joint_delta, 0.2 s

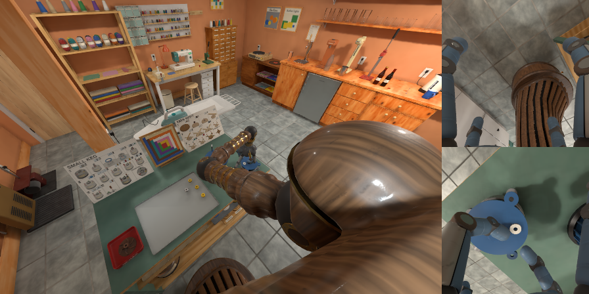R joints -8 53 92 83 -54 -84 -89, 566 -621 906, 0 0 -100, 98 21 0, 31, tips 0 -25 163, 143 0 160, 0 25 163, -146 0 158. L joints 2 -48 51 121 35 -86 150, 49 563 867, 0 0 -100, 97 23 0, 195, tips 0 110 179, 110 0 179, 0 -110 179, -110 0 179. Torso joints 546. Base. Head -36 46. Camera 98 -48 1792, 56 -41 -72, -59 -81 0

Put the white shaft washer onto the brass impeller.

R500498500496502504502501t500500500i504500496m500500500r500500500 L500500500501500500500500
